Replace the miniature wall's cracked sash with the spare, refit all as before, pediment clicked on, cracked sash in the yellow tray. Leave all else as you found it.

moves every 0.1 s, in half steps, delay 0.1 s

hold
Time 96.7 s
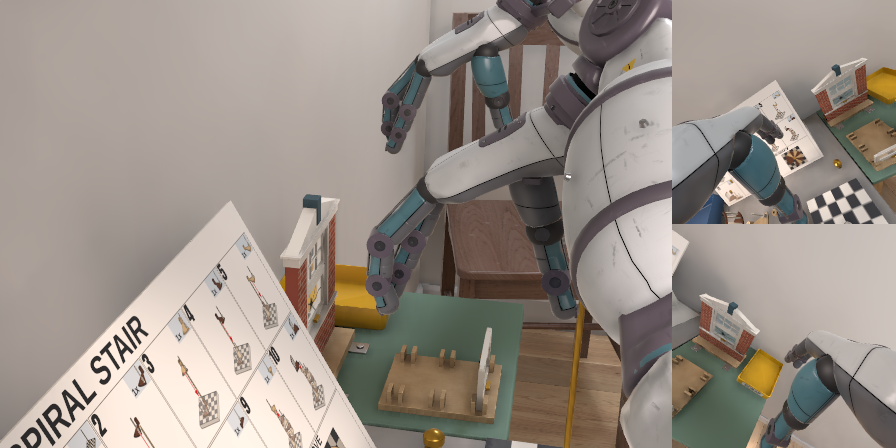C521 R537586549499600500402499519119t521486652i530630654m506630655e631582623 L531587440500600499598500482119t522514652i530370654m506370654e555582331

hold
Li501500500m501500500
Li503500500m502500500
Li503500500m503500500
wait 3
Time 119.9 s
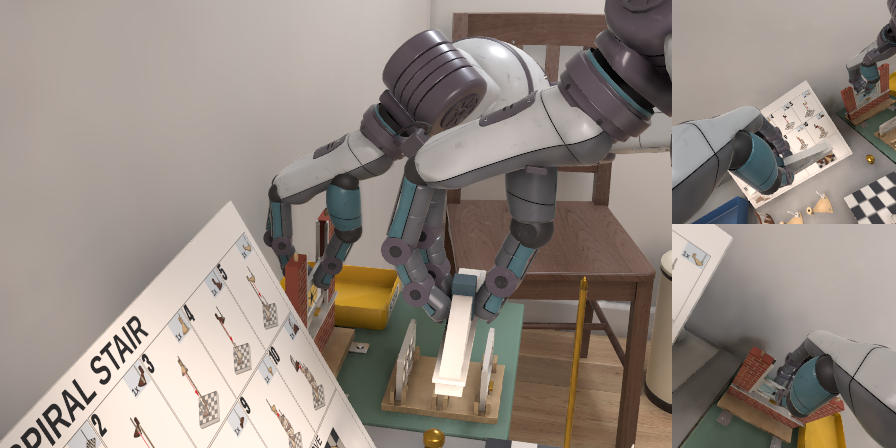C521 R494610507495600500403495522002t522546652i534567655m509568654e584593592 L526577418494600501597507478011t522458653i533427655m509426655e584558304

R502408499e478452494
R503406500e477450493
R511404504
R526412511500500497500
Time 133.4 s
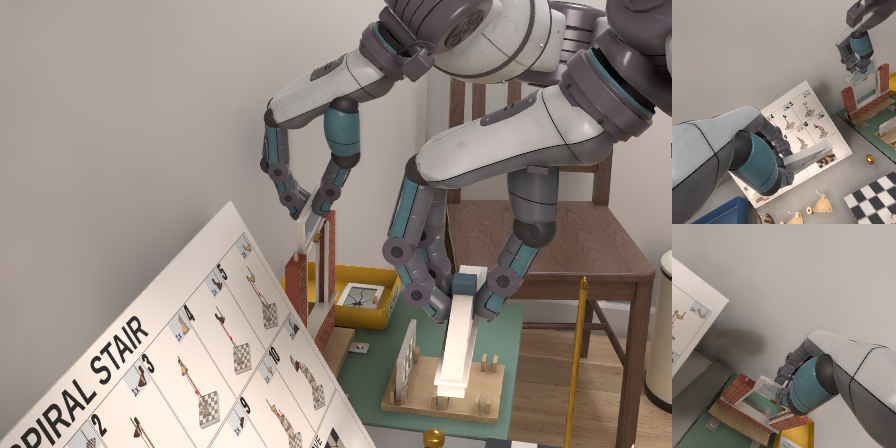C521 R494589506496600509402494521001t521547653i533568655m509568654e577567592 L526576418494600502597507478011t522458653i534427654m508426655e584558304

R500518507490500503500
R500518507490500503500
R500514503
R501508502
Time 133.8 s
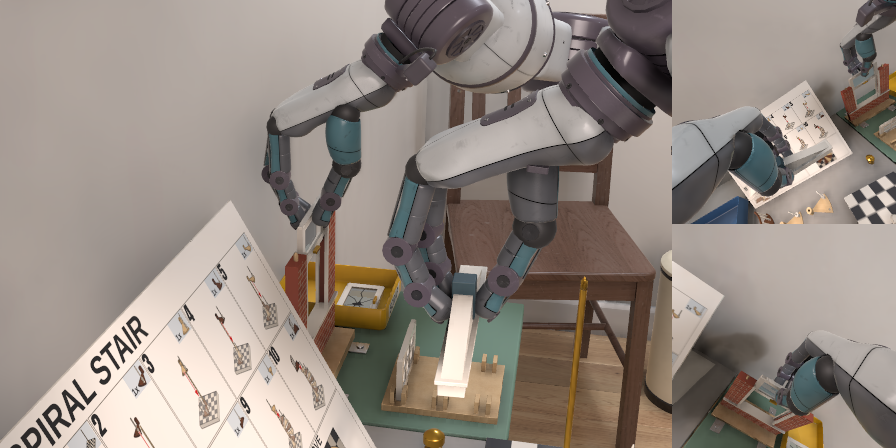C521 R494593507494600502403494521001t521547653i533568655m509568654e581571595 L526576418494600502597507478011t522458653i534427654m508426655e584558304

hold
hold
hold
R500512500
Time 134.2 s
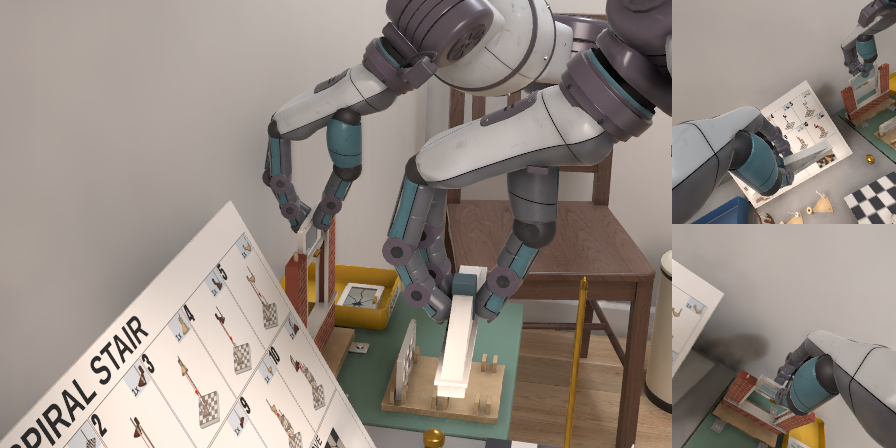C521 R494594507494600501402494521001t521547653i533568655m509568654e582572596 L526577418494600502597507478011t522458653i534427654m508426655e584558304

R500526500e505508504
R500548500e508516504
R500560500e509524506
R502566499
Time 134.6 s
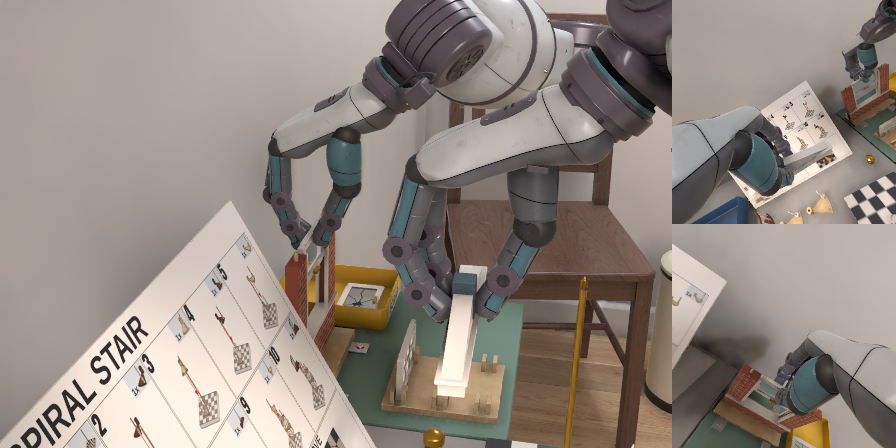C521 R494601507494600501402494521001t521547653i533568655m509568654e583573596 L526576418494600502597507478011t522458653i534427654m508426655e584558304

R500558497
R500544497
R500530500
R500518500 Lt500486496m500507497
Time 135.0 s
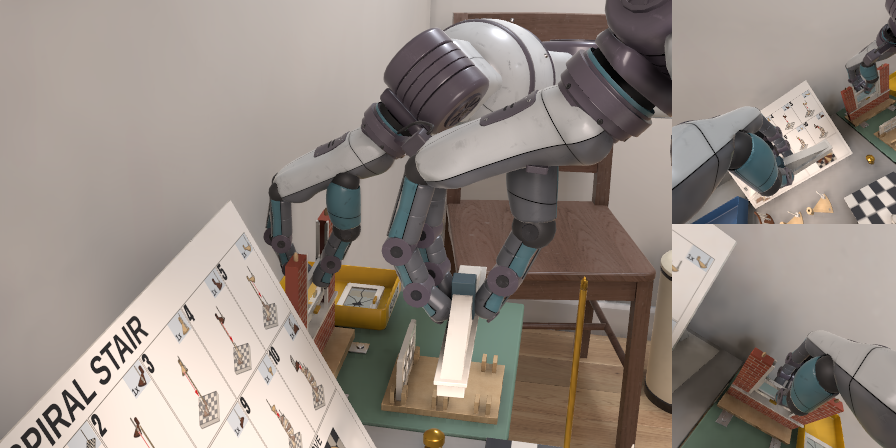C521 R494612507494600501402494521001t521547653i533568655m509568654e584580597 L526576418494600501597507478011t522458653i534427654m508426655e584558304

R500512500t501510497i499495498m499495498
Rt500503499i500498499m500498499
Rt500499500i500501500m500501500
hold
